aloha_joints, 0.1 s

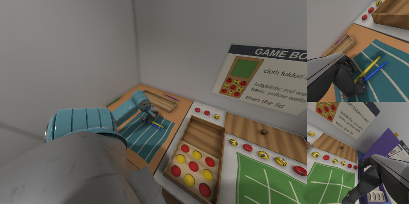R joints 76 18 -44 103 34 -110 50, 571 -101 207, 0 0 -100, 100 0 0, 96, tips 15 -12 123, 21 106 124, 4 106 125. L joints -10 35 31 130 34 -94 25, 349 453 6, -16 -8 -98, -89 -43 17, 11, tips 18 -28 107, 18 -64 108, 6 -43 68. Torso joints 239. Base. Head 60 38. Camera 140 74 505, 39 68 -62, 86 -50 0
[-0.178, 0.605, 0.548, 2.261, 0.593, -1.633, 0.428, 0.11, 0.018, -0.028, 0.107, 0.018, -0.064, 0.108, 0.006, -0.043, 0.068, 1.325, 0.308, -0.774, 1.804, 0.590, -1.916, 0.872, 1.00, 0.015, -0.012, 0.123, 0.021, 0.106, 0.124, 0.004, 0.106, 0.125, 0.239, 0.000, 0.000, 0.000, 1.044, 0.670]

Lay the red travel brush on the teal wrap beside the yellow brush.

[-0.178, 0.605, 0.548, 2.261, 0.593, -1.633, 0.428, 0.13, 0.017, -0.027, 0.106, 0.018, -0.066, 0.108, 0.006, -0.044, 0.073, 1.325, 0.308, -0.774, 1.804, 0.590, -1.916, 0.872, 1.00, 0.015, -0.012, 0.123, 0.021, 0.106, 0.124, 0.004, 0.106, 0.125, 0.239, 0.000, 0.000, 0.000, 1.042, 0.670]
